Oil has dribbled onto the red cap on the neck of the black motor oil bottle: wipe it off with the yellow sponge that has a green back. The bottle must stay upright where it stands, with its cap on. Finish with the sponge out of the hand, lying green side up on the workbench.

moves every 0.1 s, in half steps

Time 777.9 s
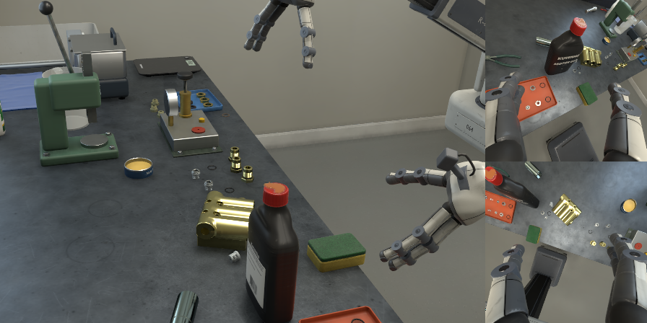C527 R521578517481596480436503577126t500425646i512574647m488574647e554531536 L559612429428560535518467593126t500575645i512426647m488426647e621577425

R502498500t500501500i500499500m500499500 L502498500
R507508495500502502500t500509500i500491500m500491500
R516522484497504506500t500512500i500488500m500488500
R528546469495508509500t500511499i500490499m500490499
R538568457494512511500t500502500i500499500m500499500
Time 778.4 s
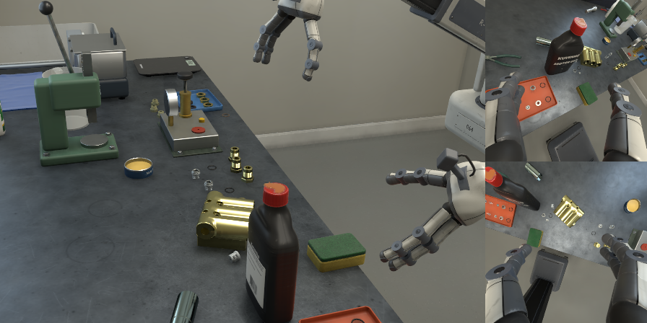C527 R523583514477595479438502578108t500437646i512562647m488562647e558535534 L559612429428560535518467593126t500575645i512426647m488426647e621577425

R545584447492514515500t500510502i500493502m500493502
R550588442492514517500t500499500i500498500m500498500
R552590440492514517500t500500499
R550590440492516517500t500504500i500496500m500496500
R550592442492516517500t500517501i500487501m500487501
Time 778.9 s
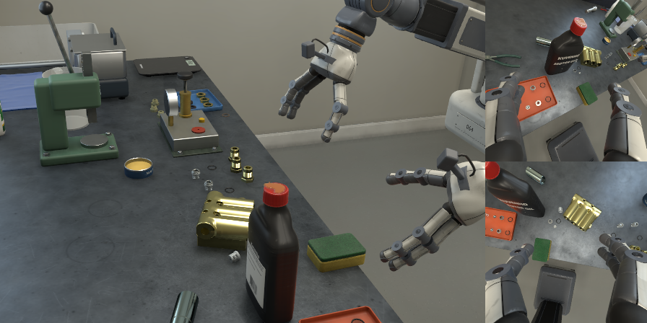C527 R535608498460589477449499586098t500442646i512557647m488557647e579558525 L559612429428560535518467593126t500575645i512426647m488426647e621577425

R550590442492516517500t500499499i500502499m500502499
R550590440492514515500i500506499m500506499
R550592440490514515500
R550592440490514517500
R550590442492514517500t500499500
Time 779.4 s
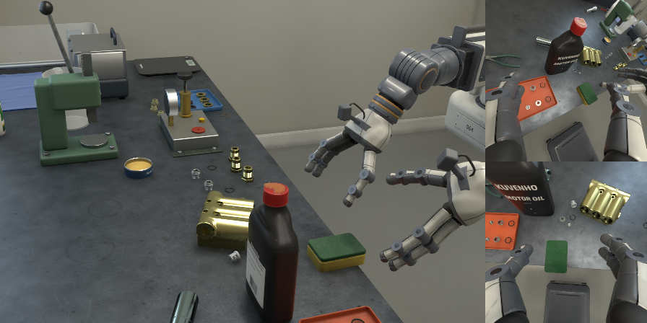C527 R547631483445580477461499592103t500439645i512560647m488560647e597581515 L559612429428560535518467593126t500575645i512426647m488426647e621577425

R543578449492512513500
R536562458494510511500
R523538475495508507500
R511516489
hold
